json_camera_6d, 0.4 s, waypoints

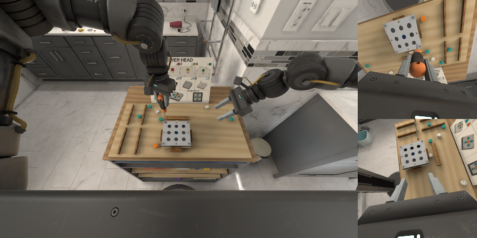R 179 -30 531, -67 43 61, 1 -81 58, 56. L -71 -75 521, 0 58 81, -89 -38 27, 33. Base. Head 0 54. Camera 648, 0 -58 -81
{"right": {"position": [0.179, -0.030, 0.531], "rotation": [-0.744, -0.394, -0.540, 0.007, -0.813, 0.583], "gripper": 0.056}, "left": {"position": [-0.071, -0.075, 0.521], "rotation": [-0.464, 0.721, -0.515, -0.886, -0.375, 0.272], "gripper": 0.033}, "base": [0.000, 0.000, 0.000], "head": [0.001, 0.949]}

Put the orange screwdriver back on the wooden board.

{"right": {"position": [0.179, -0.029, 0.531], "rotation": [-0.744, -0.393, -0.540, 0.007, -0.813, 0.582], "gripper": 0.056}, "left": {"position": [-0.070, -0.068, 0.520], "rotation": [0.154, 0.803, -0.576, -0.988, 0.124, -0.091], "gripper": 0.000}, "base": [0.000, 0.000, -0.001], "head": [0.004, 0.945]}
